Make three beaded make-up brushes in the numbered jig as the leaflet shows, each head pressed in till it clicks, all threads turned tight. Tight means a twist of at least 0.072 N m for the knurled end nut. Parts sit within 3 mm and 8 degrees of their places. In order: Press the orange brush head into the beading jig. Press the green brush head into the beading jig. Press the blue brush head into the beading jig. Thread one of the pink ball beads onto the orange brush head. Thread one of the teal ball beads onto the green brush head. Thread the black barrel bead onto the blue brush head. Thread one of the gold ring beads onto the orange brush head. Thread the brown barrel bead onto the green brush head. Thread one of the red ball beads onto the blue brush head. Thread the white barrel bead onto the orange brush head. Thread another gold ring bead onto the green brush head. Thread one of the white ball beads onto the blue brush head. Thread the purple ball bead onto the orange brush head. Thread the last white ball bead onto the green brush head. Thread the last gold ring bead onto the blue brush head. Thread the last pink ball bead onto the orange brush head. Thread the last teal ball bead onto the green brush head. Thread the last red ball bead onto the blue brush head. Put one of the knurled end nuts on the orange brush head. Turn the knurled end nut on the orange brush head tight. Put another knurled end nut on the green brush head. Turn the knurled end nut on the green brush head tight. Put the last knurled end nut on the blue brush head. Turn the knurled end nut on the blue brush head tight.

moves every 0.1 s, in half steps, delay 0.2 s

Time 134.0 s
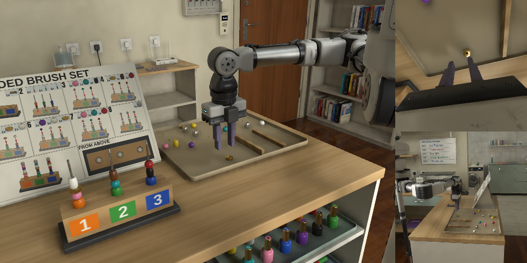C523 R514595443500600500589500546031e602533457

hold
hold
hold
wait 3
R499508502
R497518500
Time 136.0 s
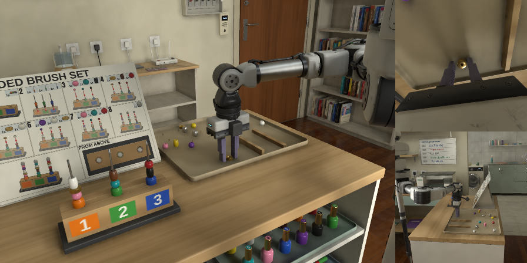C523 R516605445500600500588500548029e606540456

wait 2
R500484500
R497466498e498478503
R487442488
R473428473
R453428456
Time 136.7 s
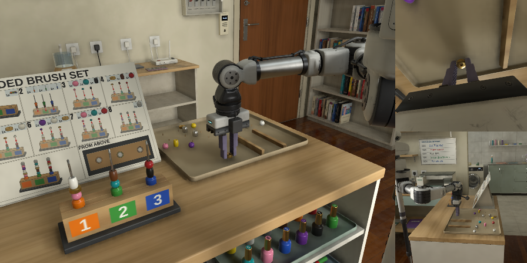C523 R516602445500600500588500548021e606538456

R439438445e422464515
R432444440e415458512
R432444437502500501500
R433444436
R432444437
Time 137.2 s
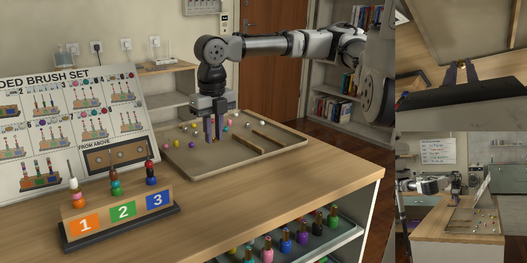C523 R504585434500600500588500548021e590528459

R432446437
R432446437e413462486
R431450435e411462479
R430454433e412466475
R427462431e408476470
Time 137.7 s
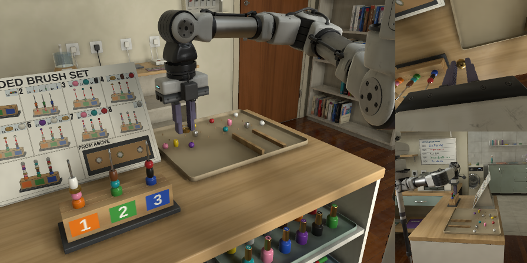C523 R488572419500600500588499548021e566519457

R425468430500500503500e408478462
R423478429e409482458
R423484429e414484454
R427492434
R435496440
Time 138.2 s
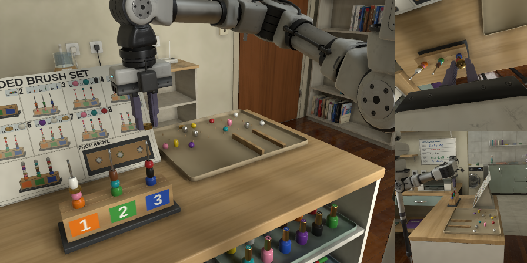C523 R467561399500600500588499548021e542512448

R453500456499500502500
R470500473
R485500489
hold
hold
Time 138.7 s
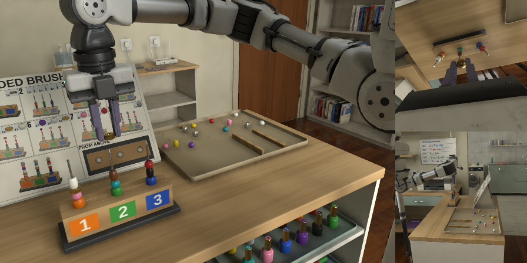C523 R453560385500600500588499548021e525511438

R502500501
hold
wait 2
R501512498
R501526498
R501532498
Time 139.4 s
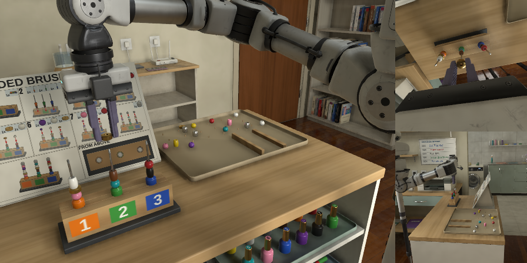C523 R452560385500600500588500548021e525511437

R500532500e500508503
R501540498
R501548498
R501550498
R501544498
